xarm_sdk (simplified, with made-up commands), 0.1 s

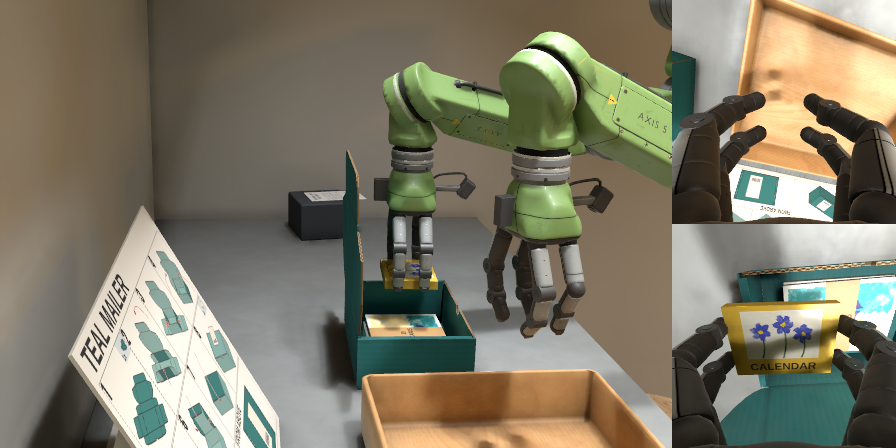R 525 -107 101, 0 0 -100, 8 100 0, 94, tips 19 -57 148, 18 53 147, -18 54 147, -18 -56 146. L 458 257 165, 0 0 -100, -27 96 0, 34, tips 18 25 147, 18 -25 147, -18 -25 147, -18 25 146. Base. Camera 767 1185 517, -10 -96 -26, -99 10 2
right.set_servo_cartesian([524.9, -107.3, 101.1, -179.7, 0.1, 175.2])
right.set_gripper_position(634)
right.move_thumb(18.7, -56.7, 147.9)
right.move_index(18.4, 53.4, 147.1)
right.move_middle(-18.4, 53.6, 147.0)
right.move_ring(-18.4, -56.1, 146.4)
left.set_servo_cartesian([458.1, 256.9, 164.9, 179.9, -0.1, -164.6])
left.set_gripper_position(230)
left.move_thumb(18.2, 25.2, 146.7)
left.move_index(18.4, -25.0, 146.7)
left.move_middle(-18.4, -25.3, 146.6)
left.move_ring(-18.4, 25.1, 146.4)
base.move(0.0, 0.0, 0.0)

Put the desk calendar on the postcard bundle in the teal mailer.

right.set_servo_cartesian([533.2, -56.4, 105.4, -180.2, -0.1, 176.7])
right.set_gripper_position(534)
right.move_thumb(18.7, -37.9, 148.6)
right.move_index(18.4, 21.3, 144.9)
right.move_middle(-18.4, 20.4, 144.8)
right.move_ring(-18.4, -20.0, 143.5)
left.set_servo_cartesian([458.1, 256.8, 164.9, 180.0, -0.1, -164.6])
left.set_gripper_position(233)
left.move_thumb(18.2, 25.4, 146.7)
left.move_index(18.4, -25.2, 146.8)
left.move_middle(-18.4, -25.6, 146.7)
left.move_ring(-18.4, 25.7, 146.5)
base.move(0.1, 0.0, 0.0)
